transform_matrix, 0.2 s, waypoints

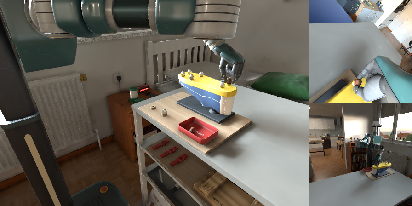R 566 -337 161, 0 0 -100, 37 -93 0, 4, tips 15 33 124, 16 60 126, 7 43 71, -9 40 64, -21 39 57. Base. Camera -50 -673 397, 54 71 -45, 79 -61 -4
matrix: 0.928 0.372 0.004 0.566 0.372 -0.928 0.004 -0.337 0.005 -0.003 -1.000 0.161; gripper: 0.004; thumb: 0.015 0.033 0.124; index: 0.016 0.060 0.126; middle: 0.007 0.043 0.071; ring: -0.009 0.040 0.064; little: -0.021 0.039 0.057
base: 0.000 0.000 0.000

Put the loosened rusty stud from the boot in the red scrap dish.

matrix: 0.768 0.640 0.001 0.566 0.640 -0.768 0.006 -0.336 0.005 -0.004 -1.000 0.161; gripper: 0.000; thumb: 0.017 0.049 0.119; index: 0.019 0.042 0.119; middle: 0.007 0.043 0.068; ring: -0.010 0.041 0.061; little: -0.020 0.039 0.055
